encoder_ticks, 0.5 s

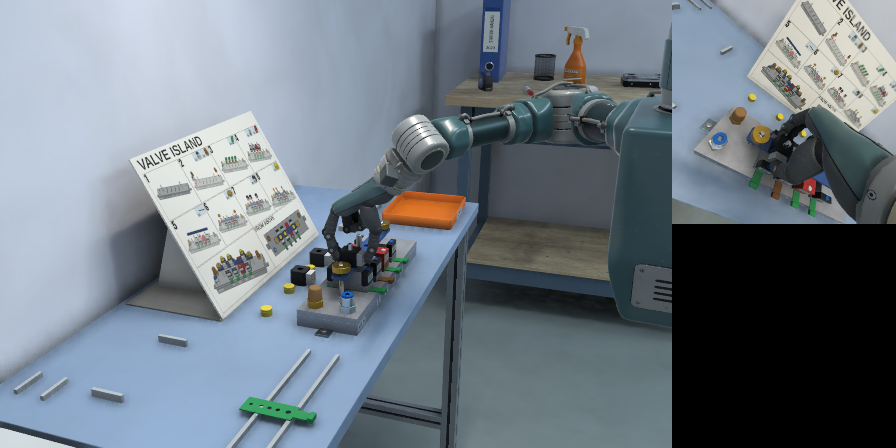R joints 81 60 -87 119 51 -67 61, 535 -163 93, 1 1 -100, 100 9 1, 37, tips 15 21 124, 24 73 126, 6 73 125, -10 40 60, -21 40 54. Torso joints 631. Base. Camera 51 859 556, 42 -84 -34, -89 -45 -1
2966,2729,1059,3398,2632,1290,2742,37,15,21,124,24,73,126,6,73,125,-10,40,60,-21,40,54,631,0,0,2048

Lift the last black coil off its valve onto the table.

3049,2726,1091,3400,2732,1225,2707,22,16,31,123,24,68,125,6,67,124,-11,42,56,-21,42,51,630,0,0,2048
